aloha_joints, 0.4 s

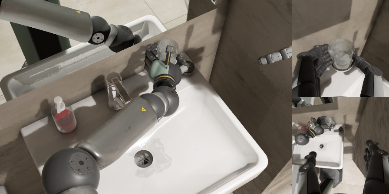R joints 21 110 9 130 -66 17 -135, 474 -374 357, 57 16 -81, 11 -99 -11, 126, tips 0 -75 145, 23 74 147, 0 74 147, -23 74 147. L joints 92 -4 -122 70 -8 -32 -156, 731 -221 131, 76 -52 -40, -61 -78 -14, 54, tips 0 39 145, 23 -37 147, 0 -32 147, -23 -24 147. Torso joints 756. Camera 155 187 1048, 45 -26 -85, -50 -87 0
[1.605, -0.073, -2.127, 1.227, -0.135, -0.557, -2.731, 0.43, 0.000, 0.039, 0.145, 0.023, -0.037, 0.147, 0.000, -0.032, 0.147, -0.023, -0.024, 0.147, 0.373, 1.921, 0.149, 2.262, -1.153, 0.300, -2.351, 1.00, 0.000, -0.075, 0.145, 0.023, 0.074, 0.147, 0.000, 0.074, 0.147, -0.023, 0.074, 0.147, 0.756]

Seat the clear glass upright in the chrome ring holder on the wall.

[1.603, -0.074, -2.129, 1.225, -0.132, -0.557, -2.732, 0.31, 0.000, 0.019, 0.141, 0.023, -0.026, 0.145, 0.000, -0.021, 0.145, -0.023, -0.013, 0.144, 0.370, 1.922, 0.149, 2.261, -1.152, 0.300, -2.352, 1.00, 0.000, -0.075, 0.145, 0.023, 0.074, 0.147, 0.000, 0.074, 0.147, -0.023, 0.074, 0.147, 0.756]
